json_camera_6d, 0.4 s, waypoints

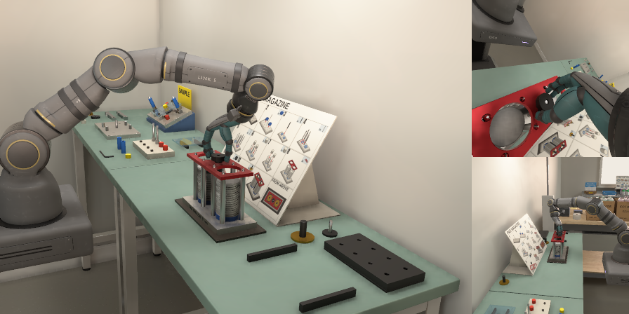R -42 -4 1151, -3 96 29, -77 -21 61, 41, tips 12 13 105, 20 66 106, 5 66 105. Base. Camera 1340, 3 -96 -29
{"arm": {"position": [-0.042, -0.004, 1.151], "rotation": [-0.643, 0.205, -0.738, -0.765, -0.208, 0.610], "gripper": 0.041, "thumb": [0.012, 0.013, 0.105], "index": [0.020, 0.066, 0.106], "middle": [0.005, 0.066, 0.105]}, "base": [0.000, 0.000, 0.000]}

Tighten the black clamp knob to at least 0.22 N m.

{"arm": {"position": [-0.043, -0.003, 1.150], "rotation": [-0.678, 0.196, -0.708, -0.734, -0.216, 0.643], "gripper": 0.029, "thumb": [0.012, 0.016, 0.104], "index": [0.020, 0.057, 0.106], "middle": [0.005, 0.057, 0.105]}, "base": [0.000, 0.000, 0.000]}
